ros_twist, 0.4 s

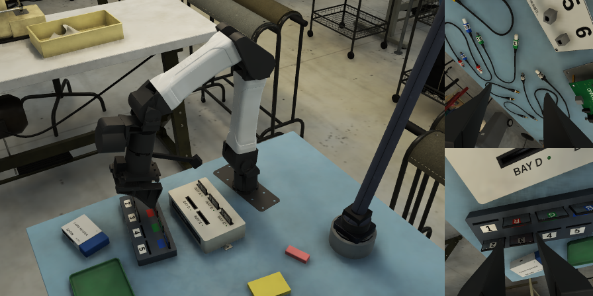R 313 -352 70, 23 -8 -97, 30 95 0, 47. L 339 312 137, 48 -7 -87, -47 82 -33, 75. Camera 682 386 817, -50 -63 -60, -78 63 -1

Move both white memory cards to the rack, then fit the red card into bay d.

right_twist: {linear: {x: -0.021, y: 0.008, z: -0.018}, angular: {x: 0.04, y: 0.10, z: 0.00}}
right_gripper: {position: 0.047}
left_twist: {linear: {x: 0.000, y: 0.000, z: 0.000}, angular: {x: 0.00, y: 0.00, z: 0.00}}
left_gripper: {position: 0.075}
